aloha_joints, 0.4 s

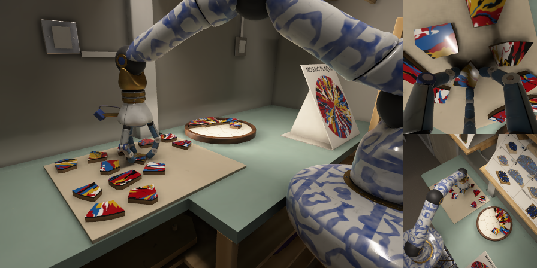R joints -25 51 0 69 0 60 90, 590 248 26, 0 0 -100, 42 -91 0, 43, tips 0 -29 146, 25 14 146, -26 15 146. Torso joints 522. Base. Camera 28 541 294, 68 -66 -32, -69 -72 1
[-0.434, 0.890, 0.005, 1.197, -0.003, 1.051, 1.572, 0.30, 0.000, -0.029, 0.146, 0.025, 0.014, 0.146, -0.026, 0.015, 0.146, 0.522, 0.000, 0.000, 0.000]

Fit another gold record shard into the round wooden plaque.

[-0.434, 0.879, 0.004, 1.193, -0.002, 1.067, 1.572, 0.20, 0.000, -0.024, 0.145, 0.019, 0.011, 0.144, -0.019, 0.011, 0.144, 0.522, 0.000, 0.000, 0.000]
